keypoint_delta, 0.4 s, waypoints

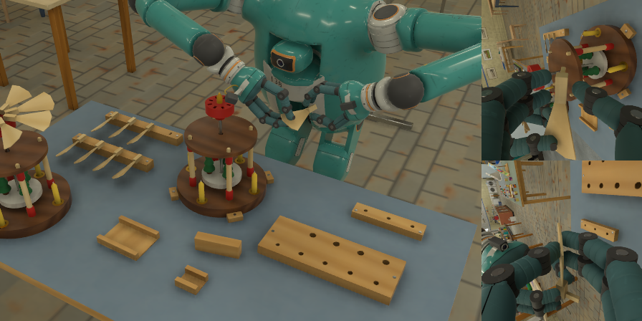R 104 647 1047, 76 50 -43, -43 87 24, 0, tips 0 -8 144, 12 6 146, -12 5 146. L 170 654 1097, -69 49 53, 34 87 -36, 20, tips 0 19 145, 12 -18 146, -12 -18 146. Base. Camera 1709, 0 59 81, 100 0 0

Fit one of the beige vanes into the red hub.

R500500500502496499498504501t500521488i500485493m500481490 L500501501496491502502507496t500496500i500503500m500505500
